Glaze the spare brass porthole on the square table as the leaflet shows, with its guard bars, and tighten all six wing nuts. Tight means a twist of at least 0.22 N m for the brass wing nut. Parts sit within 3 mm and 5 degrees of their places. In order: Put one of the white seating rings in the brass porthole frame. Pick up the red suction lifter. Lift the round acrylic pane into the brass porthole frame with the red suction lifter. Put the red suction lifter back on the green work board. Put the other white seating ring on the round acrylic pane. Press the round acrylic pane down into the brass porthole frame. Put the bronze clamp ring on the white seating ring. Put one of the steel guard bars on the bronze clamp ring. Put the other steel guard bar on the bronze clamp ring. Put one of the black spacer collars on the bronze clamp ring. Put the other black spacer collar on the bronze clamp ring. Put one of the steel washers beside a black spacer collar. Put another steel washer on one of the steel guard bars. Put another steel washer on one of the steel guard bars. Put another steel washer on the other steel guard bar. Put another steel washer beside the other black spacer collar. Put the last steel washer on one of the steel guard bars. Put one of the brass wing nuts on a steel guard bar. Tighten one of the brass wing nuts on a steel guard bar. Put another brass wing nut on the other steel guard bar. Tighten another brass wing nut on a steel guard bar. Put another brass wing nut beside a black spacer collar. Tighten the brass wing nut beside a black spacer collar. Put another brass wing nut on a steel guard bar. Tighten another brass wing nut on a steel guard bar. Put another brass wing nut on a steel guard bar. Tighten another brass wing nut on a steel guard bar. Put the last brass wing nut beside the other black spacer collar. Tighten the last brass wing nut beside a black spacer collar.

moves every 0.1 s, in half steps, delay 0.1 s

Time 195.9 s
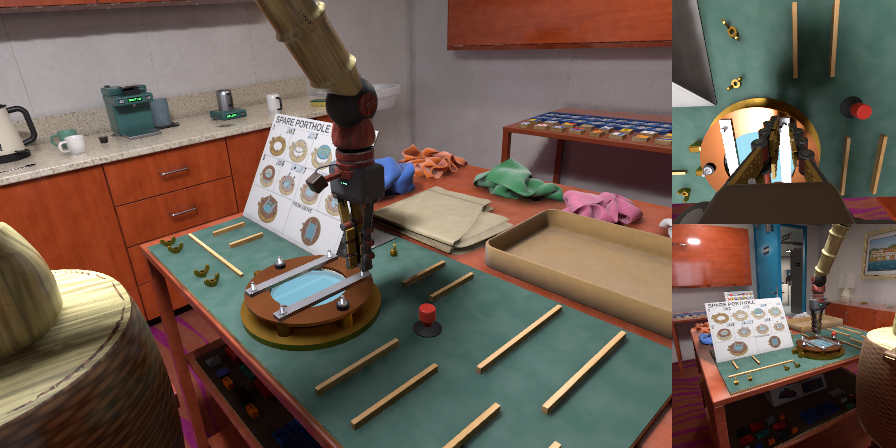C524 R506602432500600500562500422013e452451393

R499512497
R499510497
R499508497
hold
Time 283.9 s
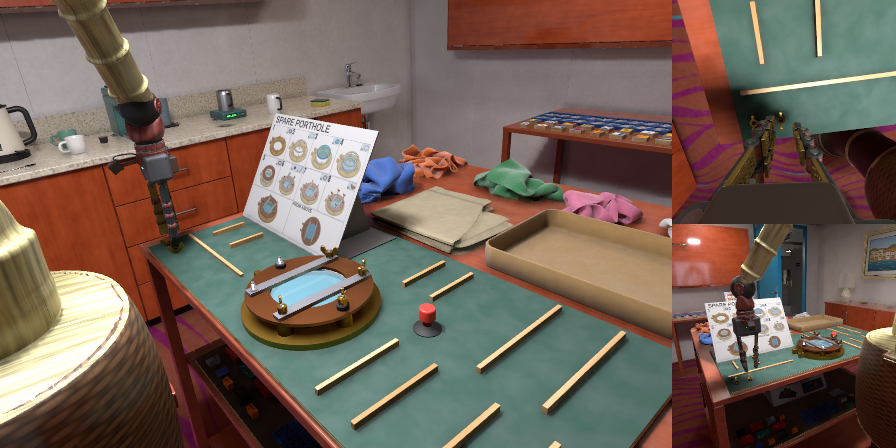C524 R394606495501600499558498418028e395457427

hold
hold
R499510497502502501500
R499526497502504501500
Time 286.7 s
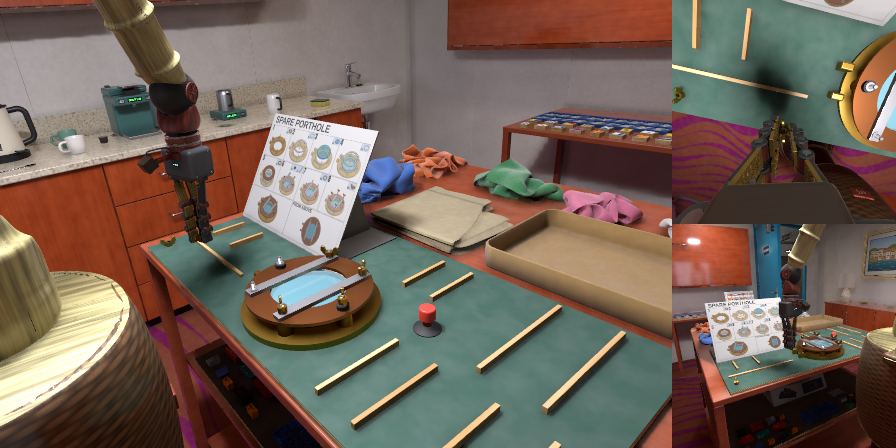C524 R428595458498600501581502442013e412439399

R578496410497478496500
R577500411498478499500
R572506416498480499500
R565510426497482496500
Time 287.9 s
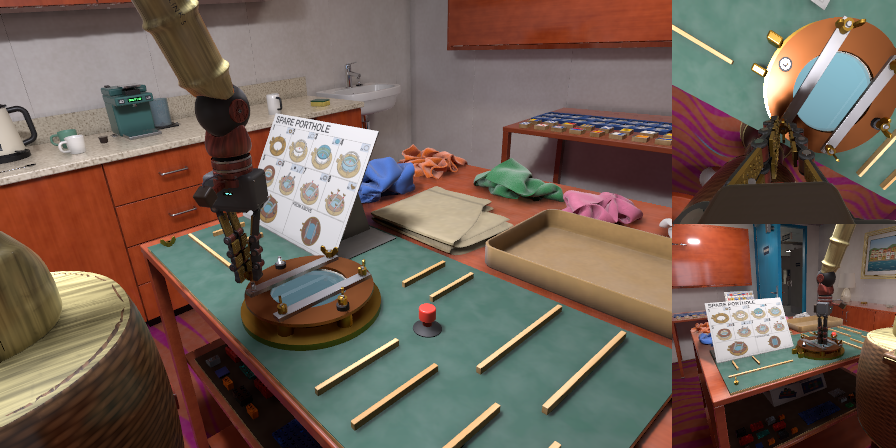C524 R456599425499600500595501468013e425438385

R501498498
hold
hold
hold
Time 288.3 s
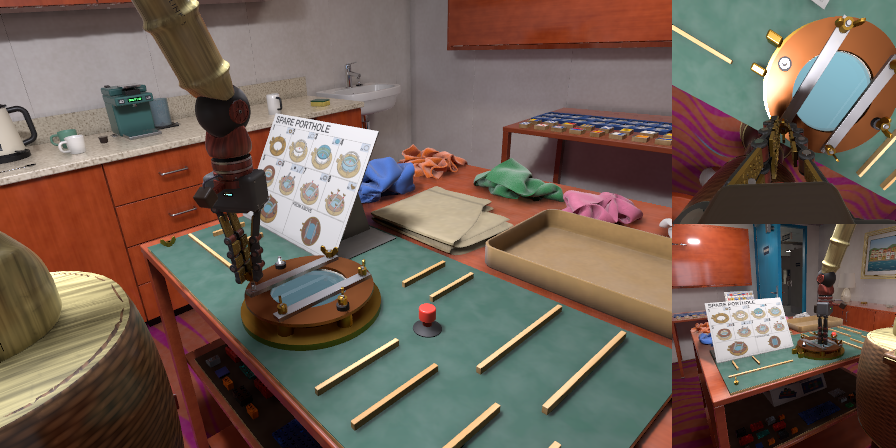C524 R456599425499600500595501468013e425438386

R499498497
R499500497501500498500
R499504497
R500506496
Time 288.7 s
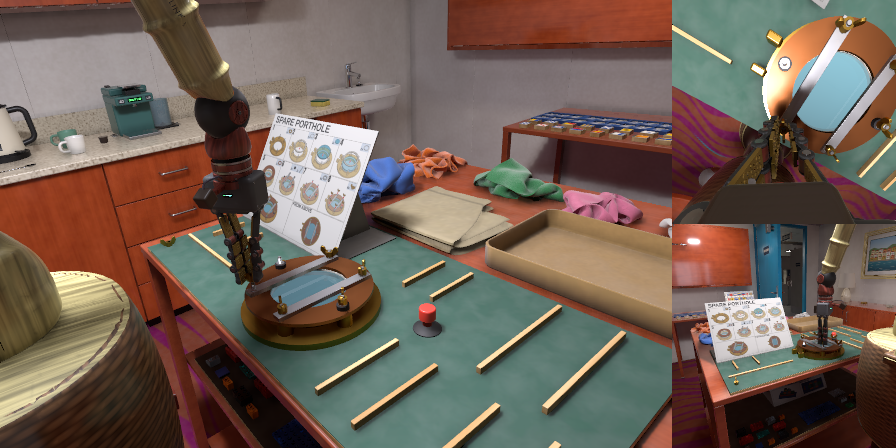C524 R456600425500600500595500468013e425438386

R500508496
R499508497
R499508497
R499506497
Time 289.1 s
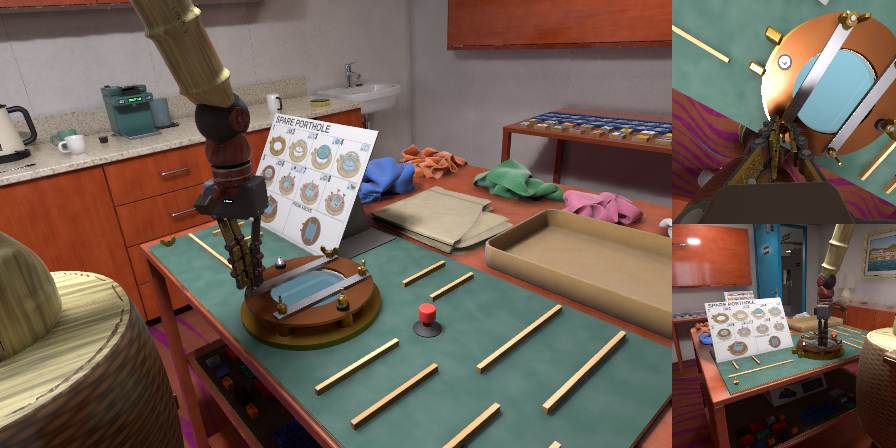C524 R456602425500600500595500468013e426440387

R501502498
R499500497
hold
hold
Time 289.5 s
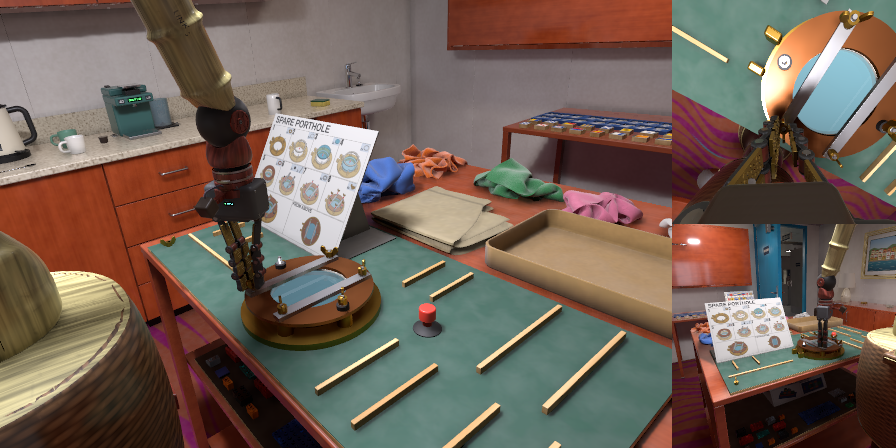C524 R456603425500600500595500468013e427440388

R499498497500546500500
R497498496500594500500
R497498496500612500500
R497498496500612500500
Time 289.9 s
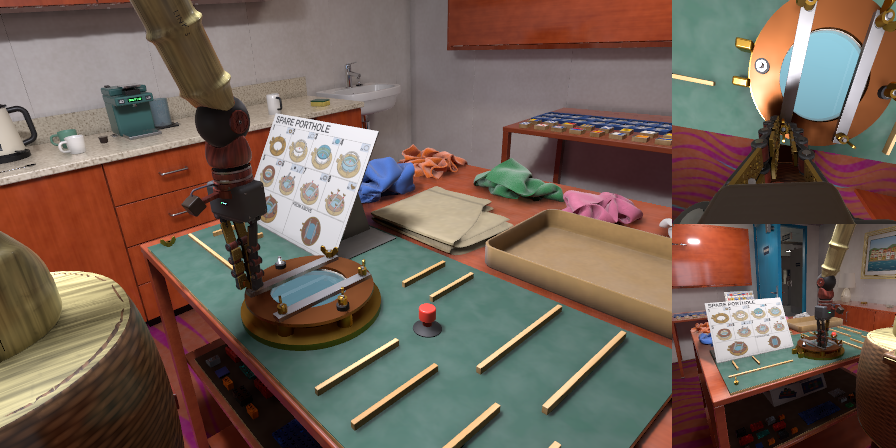C524 R456603425500600500564500423013e427440388

R496498498500612500500
R498498499500614500500
R498498499502614501500
R498498499502612501500
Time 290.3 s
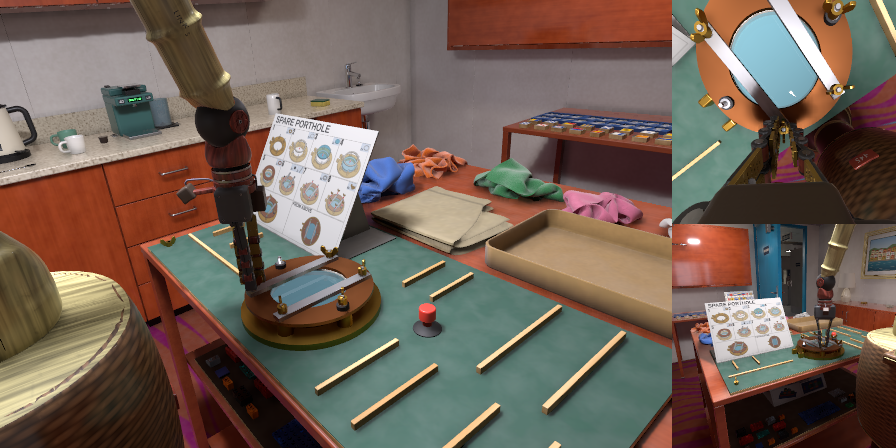C524 R456603425500600500485500401013e426440388

R498498499500612500500
R498498499500614500500
R499498497502614501500
R499498497502614501511
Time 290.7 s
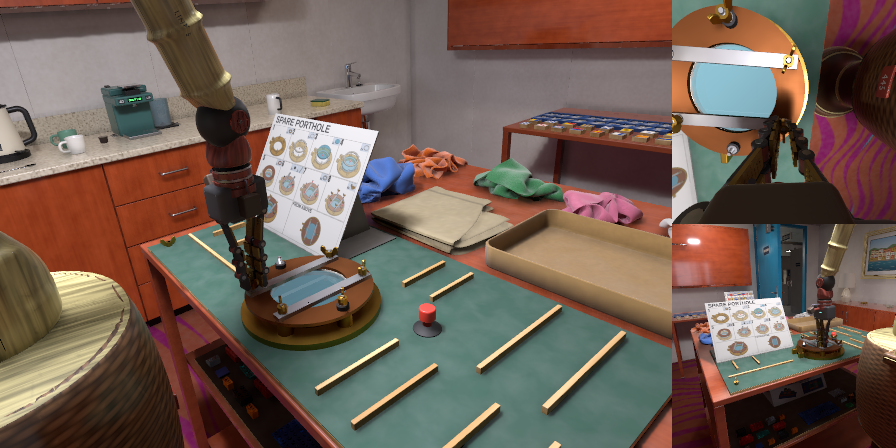C524 R456603425500600500416500446013e427440388

R499498497500612500500
R499498497500604500500
R499498497500566500500
R499498497500524500500
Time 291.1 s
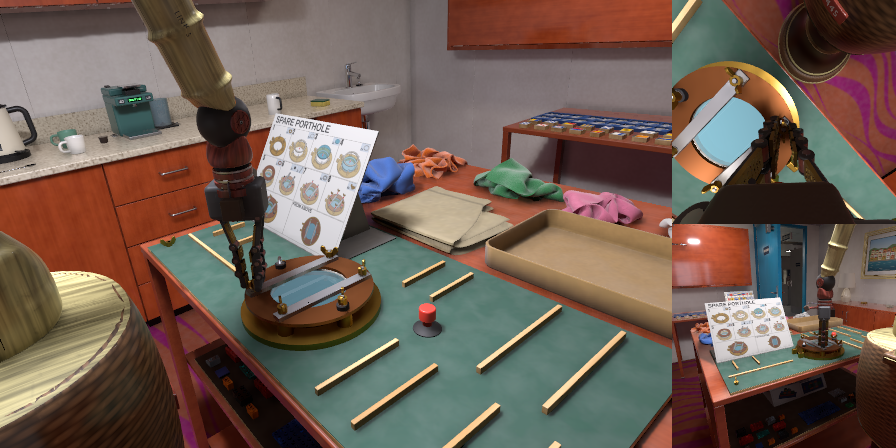C524 R456603425500600500401500513016e427440388

hold
hold
hold
hold
R497492483
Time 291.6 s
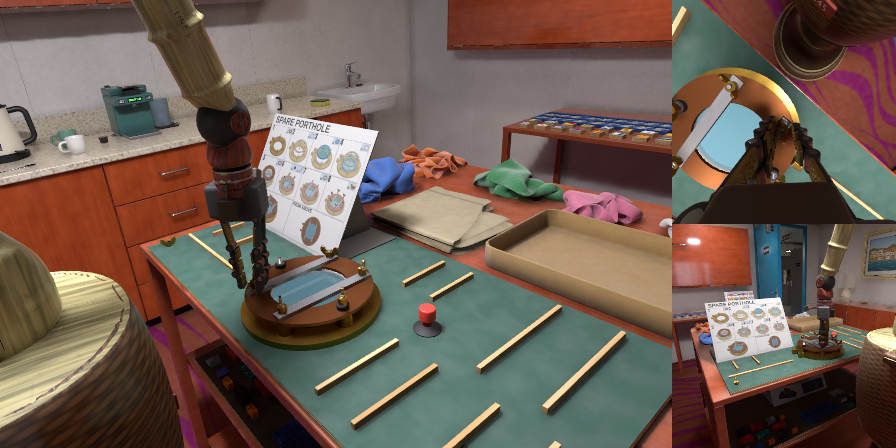C524 R456603425500600500401500514025e427440389

R495488470
R492486462
R492490462500500500475
R496494473
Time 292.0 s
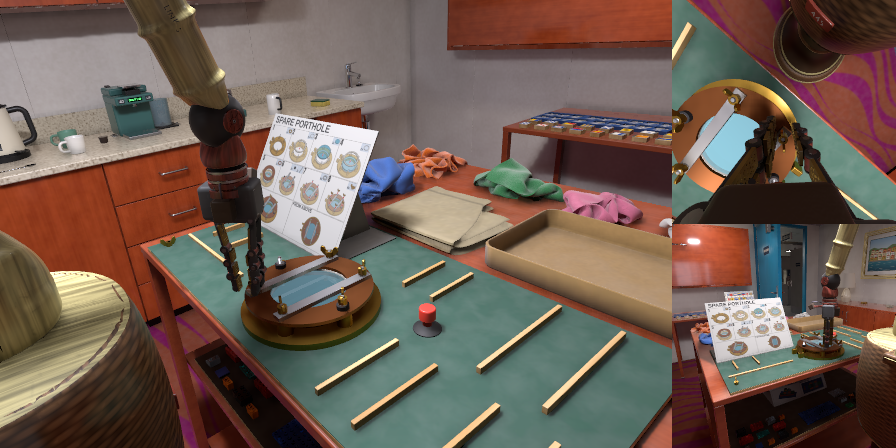C524 R455601419500600500401500514025e425438384

R497496483
R500496491
R498498495
hold
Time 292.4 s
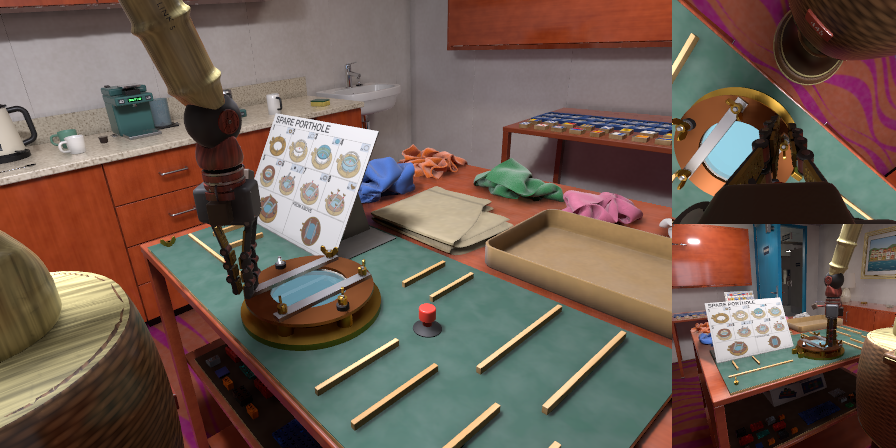C524 R455601417500600500401500514005e425438382

hold
hold
hold
R486496506500482500500
